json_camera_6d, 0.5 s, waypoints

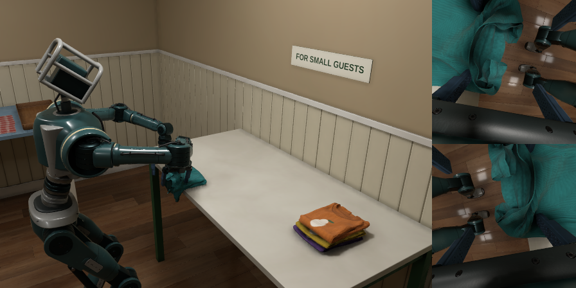R -193 176 1764, -22 86 46, 85 -6 52, 110. L -250 134 1851, -3 99 16, -86 6 -51, 108. Base. Camera 874, 0 -92 -38
{"right": {"position": [-0.193, 0.176, 1.764], "rotation": [-0.475, -0.510, 0.717, 0.851, -0.058, 0.522], "gripper": 0.110}, "left": {"position": [-0.250, 0.134, 1.851], "rotation": [0.514, 0.149, -0.845, -0.858, 0.059, -0.511], "gripper": 0.108}, "base": [0.000, 0.000, 0.000]}

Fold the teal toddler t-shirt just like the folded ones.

{"right": {"position": [-0.192, 0.184, 1.768], "rotation": [-0.475, -0.510, 0.717, 0.851, -0.058, 0.522], "gripper": 0.110}, "left": {"position": [-0.250, 0.134, 1.851], "rotation": [0.514, 0.149, -0.845, -0.858, 0.059, -0.511], "gripper": 0.108}, "base": [0.000, 0.000, 0.000]}
